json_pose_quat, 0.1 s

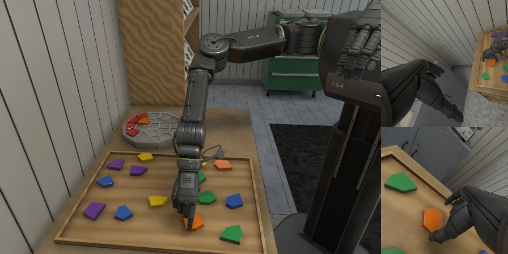R 621 -159 49, -1 0 -100, 75 66 -1, 44, tips 13 0 105, 13 77 105, 6 37 62, -8 34 55, -18 33 50. L 409 43 440, 0 0 -100, -100 0 0, 81, tips 13 10 103, 18 -89 104, 3 -90 105, -11 -90 102, -24 -88 86. Base. Camera 925 204 586, -55 -66 -51, -76 65 -1
{"right": {"position": [0.621, -0.159, 0.049], "rotation": [0.005, -0.415, -0.910, 0.001], "gripper": 0.044, "thumb": [0.013, 0.000, 0.105], "index": [0.013, 0.077, 0.105], "middle": [0.006, 0.037, 0.062], "ring": [-0.008, 0.034, 0.055], "little": [-0.018, 0.033, 0.050]}, "left": {"position": [0.409, 0.043, 0.440], "rotation": [0.000, -0.707, 0.707, 0.001], "gripper": 0.081, "thumb": [0.013, 0.010, 0.103], "index": [0.018, -0.089, 0.104], "middle": [0.003, -0.090, 0.105], "ring": [-0.011, -0.090, 0.102], "little": [-0.024, -0.088, 0.086]}, "base": [0.000, 0.000, 0.000]}

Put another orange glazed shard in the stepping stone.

{"right": {"position": [0.621, -0.159, 0.030], "rotation": [0.001, -0.414, -0.910, -0.001], "gripper": 0.039, "thumb": [0.013, 0.004, 0.105], "index": [0.013, 0.073, 0.105], "little": [-0.017, 0.033, 0.050]}}
